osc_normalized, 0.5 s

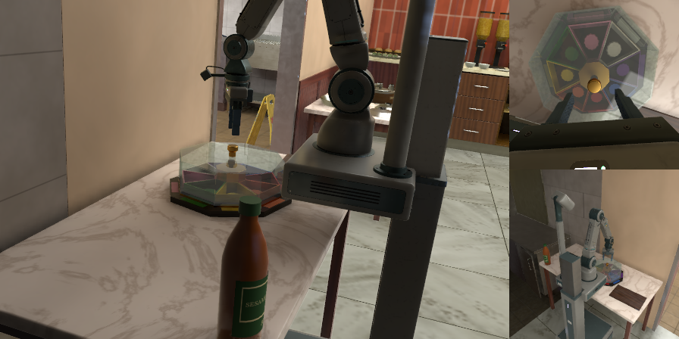R 371 2 200, -1 0 -100, 45 -89 0, 70. Base. Camera -81 1342 541, 26 -91 -31, -95 -30 8

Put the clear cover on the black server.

[-0.001, -0.001, 0.247, 0.000, -0.004, 0.001, -0.28, 0.000, 0.000, 0.000]
